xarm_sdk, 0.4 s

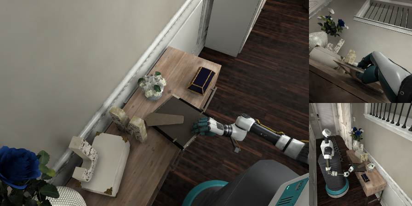R 419 -137 842, 67 65 -37, 35 17 92, 4, tips 17 38 123, 23 57 125, 5 57 125, -12 56 122, -27 53 109. Base. Camera 248 256 1798, 39 -34 -86, -72 -69 -6
arm.set_servo_cartesian([419.5, -137.0, 842.3, 111.7, -6.4, 131.5])
arm.set_gripper_position(33)
arm.move_thumb(16.7, 38.1, 123.3)
arm.move_index(22.9, 56.9, 125.4)
arm.move_middle(4.6, 56.9, 124.5)
arm.move_ring(-12.0, 56.0, 121.5)
arm.move_little(-26.8, 53.3, 109.1)
base.move(0.0, 0.0, 0.0)

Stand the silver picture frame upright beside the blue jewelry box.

arm.set_servo_cartesian([447.5, -137.0, 910.1, 121.2, -14.2, 129.9])
arm.set_gripper_position(0)
arm.move_thumb(20.3, 72.3, 104.6)
arm.move_index(19.5, 36.1, 116.0)
arm.move_middle(4.8, 47.3, 120.0)
arm.move_ring(-11.6, 51.6, 119.7)
arm.move_little(-26.9, 52.7, 108.9)
base.move(0.1, 0.1, 0.0)
